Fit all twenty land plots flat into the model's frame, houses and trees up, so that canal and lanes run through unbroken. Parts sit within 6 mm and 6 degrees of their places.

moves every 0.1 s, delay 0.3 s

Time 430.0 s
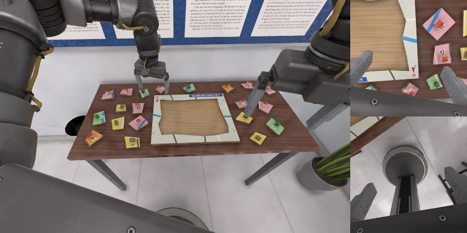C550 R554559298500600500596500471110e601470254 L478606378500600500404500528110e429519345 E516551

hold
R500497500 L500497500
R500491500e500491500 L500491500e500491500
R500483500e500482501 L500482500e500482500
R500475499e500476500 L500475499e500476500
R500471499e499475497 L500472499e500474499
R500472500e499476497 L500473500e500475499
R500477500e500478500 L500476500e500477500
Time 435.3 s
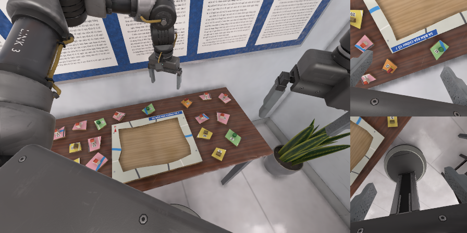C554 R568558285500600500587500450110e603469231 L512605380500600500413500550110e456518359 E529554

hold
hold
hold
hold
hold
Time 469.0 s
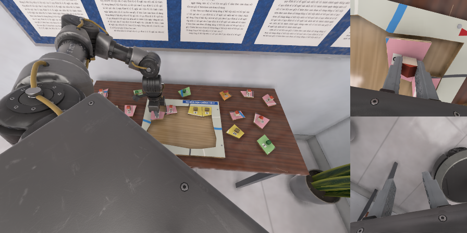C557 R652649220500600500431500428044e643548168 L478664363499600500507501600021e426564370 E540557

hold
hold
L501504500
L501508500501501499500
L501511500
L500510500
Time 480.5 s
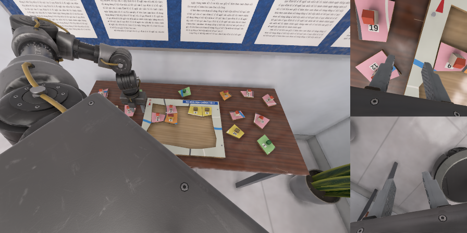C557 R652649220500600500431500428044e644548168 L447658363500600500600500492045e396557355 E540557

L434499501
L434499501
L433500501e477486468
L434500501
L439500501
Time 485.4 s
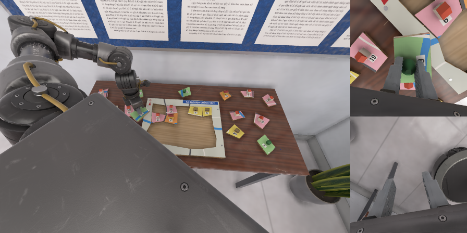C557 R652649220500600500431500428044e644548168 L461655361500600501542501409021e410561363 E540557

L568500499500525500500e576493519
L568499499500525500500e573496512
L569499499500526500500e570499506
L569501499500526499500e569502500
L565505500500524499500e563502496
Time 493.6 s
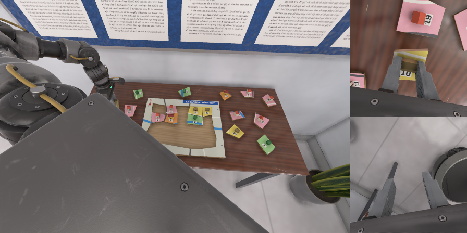C557 R652649220500600500430501428044e644548169 L427656376500600501510501400024e386552347 E540557

L569499491500477500500
L568500489500477500500
L570500490500476499500
L569501490500476499500
L568501491500477500500
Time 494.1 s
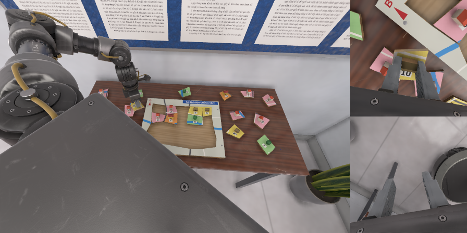C557 R652649220500600500431500428044e644548168 L462656371499600501547501412024e410557364 E540557

L568500490500477500500
L568499490500477500500e567505513
L568500490500477499500
L569500490500477500500e571502503
L569500490500476500500e573499498
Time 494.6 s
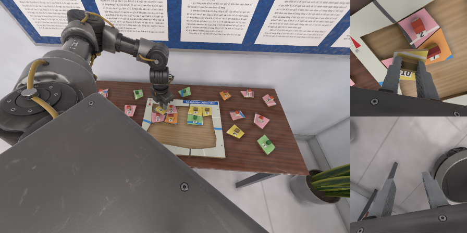C557 R652649220500600500431500428044e644548168 L496656366500600500578501438024e442562374 E540557

L568499491500477500500e569499493
L569501491500477499500e566504488
L566505491501478499500
L553515492501482499500
L536524495501487500500
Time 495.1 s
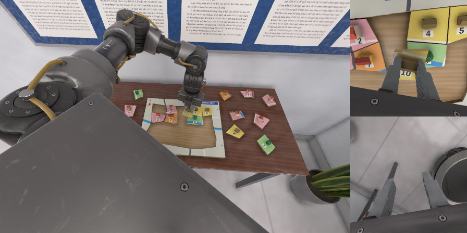C557 R652649220500600500431500428044e643548168 L526656361499600500595501469024e476563372 E540557

L518525498
L505519500500498499500
L499509501
hold
L499500500
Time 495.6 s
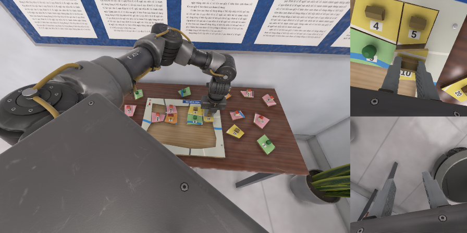C557 R651649220500600500431500428044e643548168 L547665358499600500600501492024e493570365 E540557

hold
hold
L500504499
L500508497
L500511497500499501500
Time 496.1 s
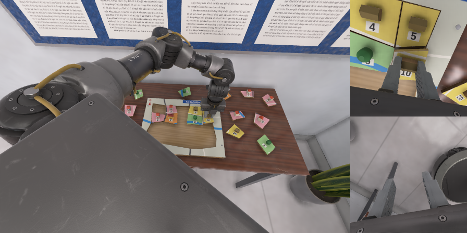C557 R651649220500600500431500428044e643548168 L546666358500600500600500492024e492570365 E540557

L500510499
L500507501500500500500
L500505503
L500503503
L500502501
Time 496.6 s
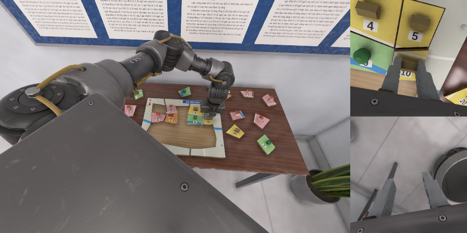C557 R652649220500600500431500428044e644548168 L546670358499600500600501493024e494573363 E540557

hold
hold
L500502500500500500521
hold
hold
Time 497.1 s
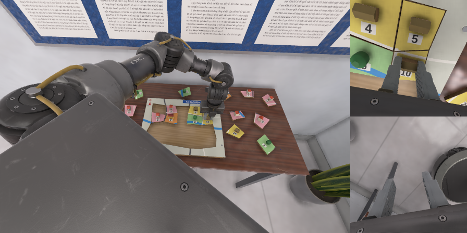C557 R652649220500600500431500428044e644548168 L546671359499600500600501493024e494573363 E540557

hold
L499497500
L498488501
L495478502500502500500
L483470506500506500500
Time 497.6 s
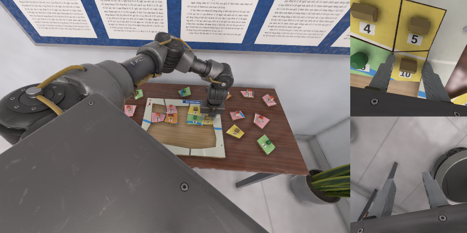C557 R652649220500600500431500428044e644548168 L546671358499600500600501493045e493573363 E540557

L467469510500511500500
L451478516499513500500
L441490519499514500500e445486517
L437499520499514500500e442490513
L437500520500514500500e439489510
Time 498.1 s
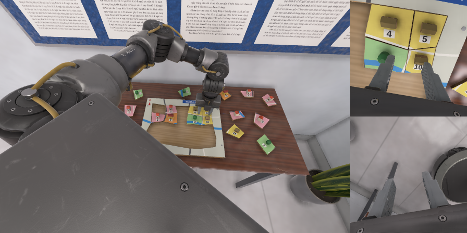C557 R651649220500600500431500428044e643548168 L535659362500600501598500480045e480565370 E540557

L438500519500514500500
L437499519500514500500
L436499520500515501500
L436500521500515501500
L437500520500514500500
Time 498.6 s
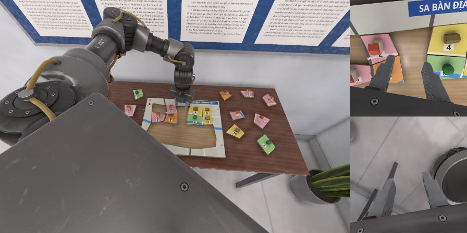C557 R652649220500600500431500428044e643548168 L501658373500600501589500455045e450560375 E540557

L437500520500514500500
L437499520500514500500e450491485
L438499520500514500500
L438500520500514500500
L438500519500514500500
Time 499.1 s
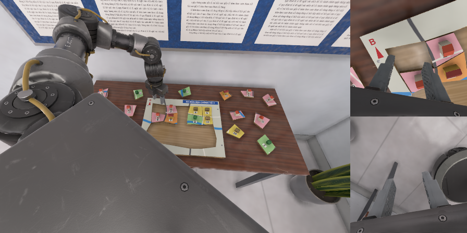C557 R652649220500600500430500428044e644549168 L469658384500600500575501434045e423557370 E540557

L438499519500514500500
L438499520500514501500
L437500520500514501500
L437500520500515500500
L437500520500515500500
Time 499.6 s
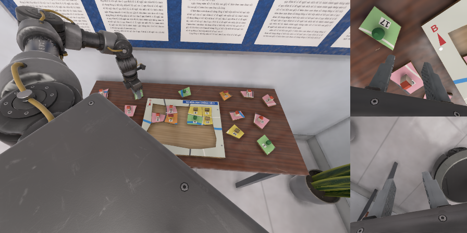C557 R652649220500600500431500428044e644548168 L439658394500600500557500418045e403554360 E540557

L438499520500514500500
L437499520500514501500
L439499519501514501500
L445500518501513500500
L455500515500511500500
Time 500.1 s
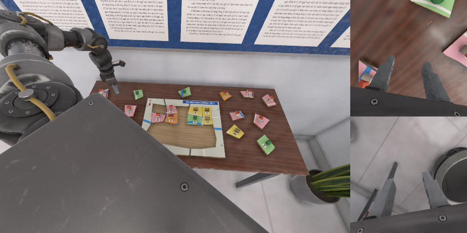C557 R652649220500600500431500428044e644548168 L407658404500600500535500407045e395554355 E540557

L468500511500508501500
L481499507501505501500
hold
L497500500
hold
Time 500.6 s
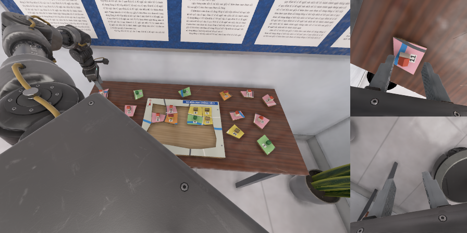C557 R652649220500600500431500428044e644548168 L390658410500600500522500402045e398556356 E540557

hold
hold
L497510500499500500500
L494520499
L493529499499500499500e514515507
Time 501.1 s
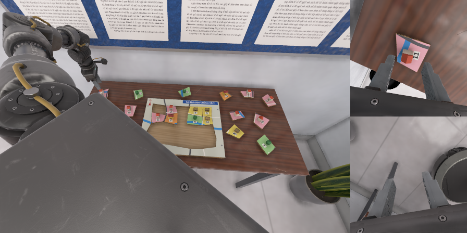C557 R652649220500600500431500428044e644548168 L389658410499600501521501402045e397556356 E540557

L495531499
L497525499
L499515499
L500506500
L500502500
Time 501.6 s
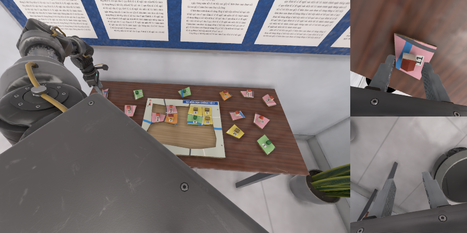C557 R652649220500600500431500428044e644548168 L387671409500600499521499402045e404564359 E540557

hold
L500500500500500500470
hold
L500500500
hold
hold
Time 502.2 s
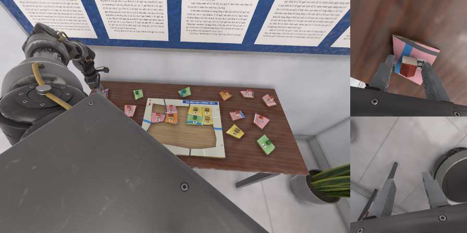C557 R652649220500600500431500428044e644548168 L387672410500600499521499402034e404565359 E540557

hold
L500500500500500500492
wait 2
L500489500
L501476500
L508461494
L519456486500502500500
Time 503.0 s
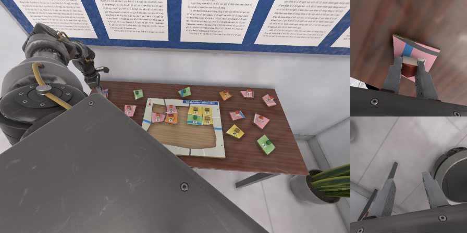C557 R652649220500600500431500428044e644548168 L387670410500600499521499402021e404564359 E540557

L535466475500504500500
L548482467499505500500
L556494462499505500500
L558499461499505500500
L559500460500506499500
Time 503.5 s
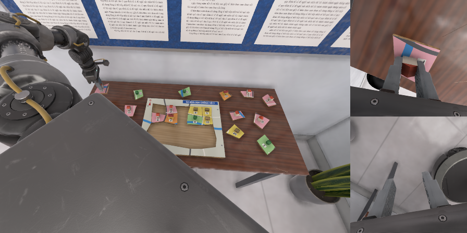C557 R652649220500600500430500428044e644548168 L402655400500600500516500401021e390553350 E540557

L558500460500506499500
L558500460499505499500
L558500460499505500500
L558501460499505500500
L558500461499505500500
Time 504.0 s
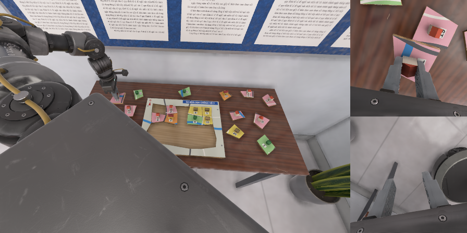C557 R652649220500600500431500428044e644548168 L430655380500600500507500400021e388552349 E540557

L557500461499505499500e537500529
L558500460499506499500
L557501461500506499500
L555505461499505500500
L544515469499504500500
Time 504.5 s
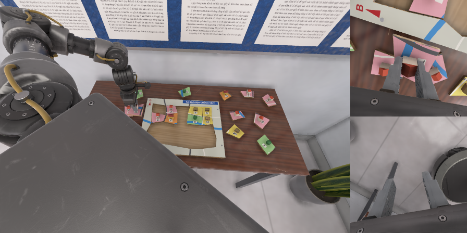C557 R652649220500600500431500428044e644548168 L459654360500600500498500400021e404553361 E540557

L531524478500503500500
L516524488
L505518496
L500509500
hold
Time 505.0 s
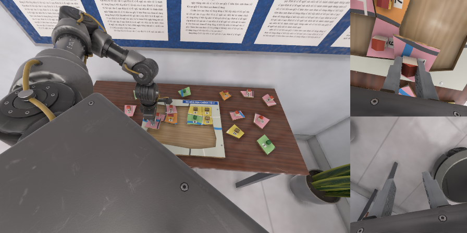C557 R651649220500600500431500428044e643548168 L475663348499600500492500400021e428560371 E540557

L500500500
hold
hold
L499505499
L499509498
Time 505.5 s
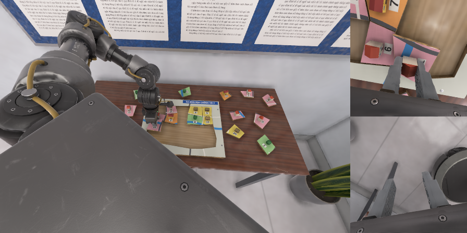C557 R652649220500600500431500428044e643548168 L475665348500600500492500400021e429562371 E540557

L500512498e505504501
L500510499
L500508500
L499505501
hold
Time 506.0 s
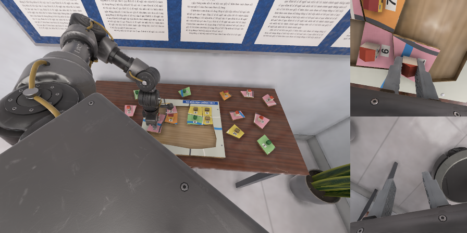C557 R652649220500600500430500428044e644548168 L475669348500600500492500400021e430564371 E540557

hold
hold
L500501500500501500523
hold
L500500500500500500500
hold
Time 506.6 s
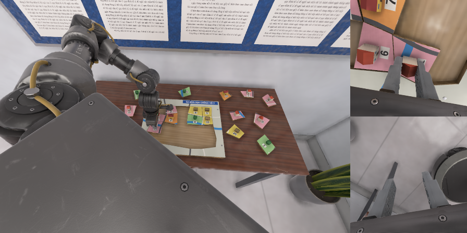C557 R652649220500600500431500428044e644548168 L475670348500600500492500400021e430565371 E540557

L500500500
hold
L500498500
L498489500500497500500
L494479500500493500500
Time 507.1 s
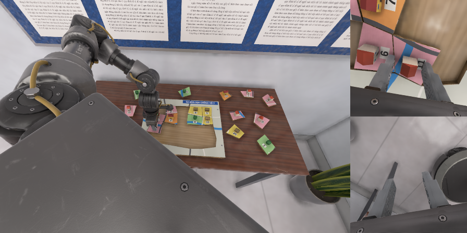C557 R652649220500600500431500428044e644548168 L475670348500600500492500400044e430565371 E540557

L480472500500482500500
L464472500500471500500
L448481499500463500500
L440492499500460500500
L442499499499463501500
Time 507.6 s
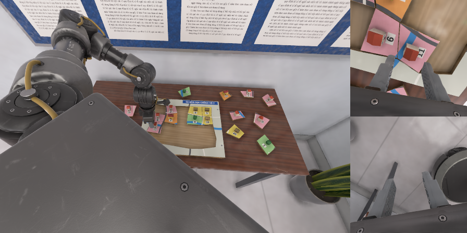C557 R651649220500600500431500428044e643548168 L465659348500600500521500402044e419559368 E540557

L452501500499469501500
L468500500500479500500
L480500500501487500500
L491500500500494500500
hold
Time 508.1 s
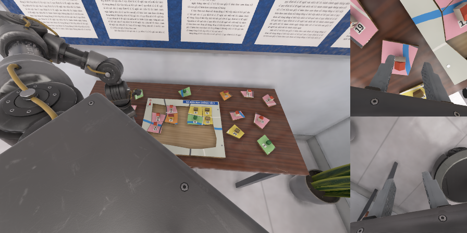C557 R652649220500600500431500428044e644548168 L443659348500600499566499425044e392555352 E540557

hold
hold
hold
L497509498501500501500
L494519495
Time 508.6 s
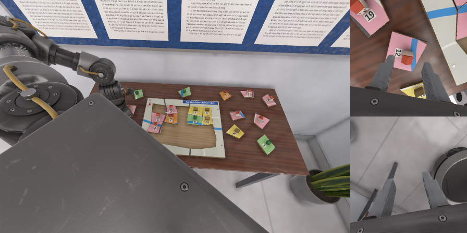C557 R652649220500600500431500428044e644548168 L441659348500600499570499428044e390554350 E540557

L493528494
L496529496
L498524498
L499515499
L500507500
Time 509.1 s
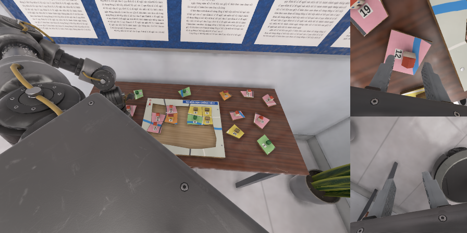C557 R652649220500600500431500428044e644548168 L439668346499600500570500428044e393557352 E540557

L500502500
hold
L500500500500500500470
L500500500
hold
hold
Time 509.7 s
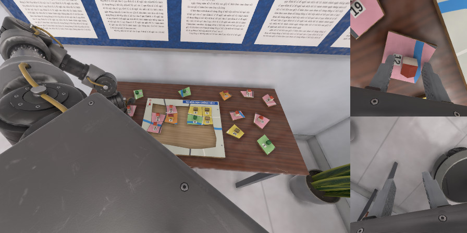C557 R652649220500600500431500428044e644548168 L439672346499600500570500428044e394559354 E540557

hold
hold
L500500500500500500492
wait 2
L500489500
L501478499500499500500
L505466499500492500500
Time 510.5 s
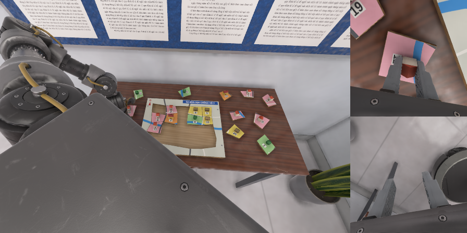C557 R652649220500600500431500428044e644548168 L439672346499600500570500428021e394559354 E540557

L511462499500482500500
L522467501500469500500
L532478501500458500500
L539490501500453500500
L542496501500451500500e546505532
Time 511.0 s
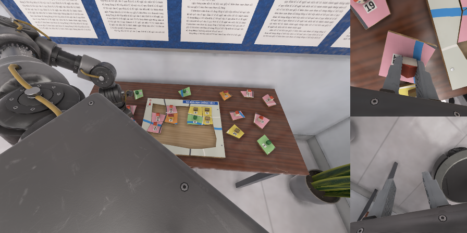C557 R652649220500600500431501428044e644548168 L445656346500600500588500452021e392555352 E540557

L542499500500451500500
L542499500500451500500
L543500499499451500500
L542500499499452500500
L542500500500451500500
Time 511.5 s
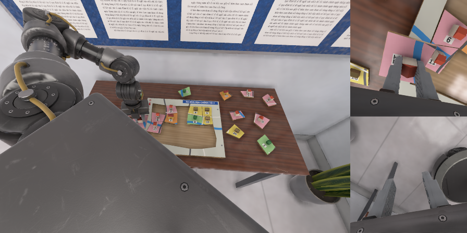C557 R652649220500600500431500428044e644548168 L463654346500600501597500526021e413557365 E540557

L541501500500450500500e549503513
L541504499500450500500e548503511
L539508500500453500500e545504508
L532516500500463500500e536511504
L522522500500475499500
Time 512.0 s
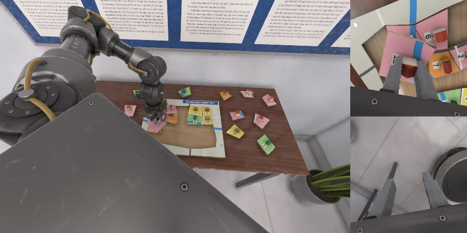C557 R652649220500600500431500428044e644548168 L484655346499600500545500589021e437559373 E540557

L511522500501487499500
L503516500
L499508500500499500500
hold
L500500500
